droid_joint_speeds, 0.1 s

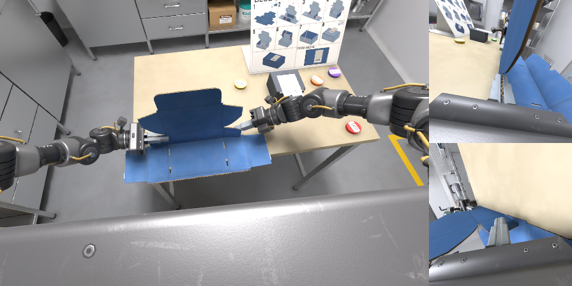R joints 56 38 -99 77 -18 28 -53, 507 -133 898, 3 85 -53, 4 -53 -85, 0. L joints 50 35 -111 64 21 51 -122, 492 135 905, 5 -98 -17, -100 -5 1, 3. Torso joints 903. Base. Head -6 63. Camera 113 -6 1578, 45 -4 -89, -10 -100 0

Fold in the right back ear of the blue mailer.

[-0.08, 0.09, -0.04, 1.20, 0.16, -2.20, -0.05, 1.00, -0.01, -0.01, 0.01, -0.03, 0.00, 0.02, 0.01, 1.00, 0.000, 0.000, 0.000, 0.00, 0.00, 0.00]
